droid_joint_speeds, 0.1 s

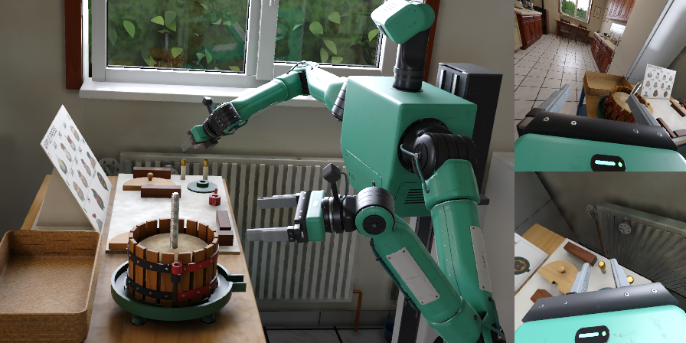R joints 109 92 -126 123 -150 83 101, 474 -610 135, 39 -66 -64, -86 -52 0, 40. L joints 4 42 31 127 -105 63 -5, 539 415 313, 88 -42 -20, -40 -91 13, 110. Torso joints 588. Base. Camera 889 1539 801, -27 -91 -32, -96 26 7

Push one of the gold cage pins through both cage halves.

[-0.16, -0.10, -0.08, -0.17, -0.10, -0.19, 0.17, 0.64, 0.00, 0.00, 0.00, 0.00, 0.00, 0.00, 0.00, 0.00, 0.000, 0.000, 0.000, 0.00]
